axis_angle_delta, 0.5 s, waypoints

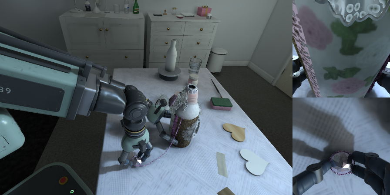R 366 -402 773, 2 -1 -100, 97 -24 2, 30, tips 0 -24 145, 12 23 146, -12 23 146. L 556 -455 792, 19 -90 -40, -98 -21 0, 88, tips 0 54 146, 12 -51 146, -12 -51 147. Camera 137 -611 1274, 63 49 -60, 64 -77 4

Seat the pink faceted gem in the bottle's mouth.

right position: 2.6 -1.7 1.0; gripper: 1.6; thumb: 0.0 0.2 0.0; index: 0.0 -0.2 0.0; middle: 0.0 -0.3 -0.1
left position: 0.0 0.0 0.0; rotation: -0.65 0.62 0.44 0.2; gripper: 7.3; thumb: 0.0 -0.9 0.1; index: 0.0 0.7 0.0; middle: 0.0 0.9 0.0
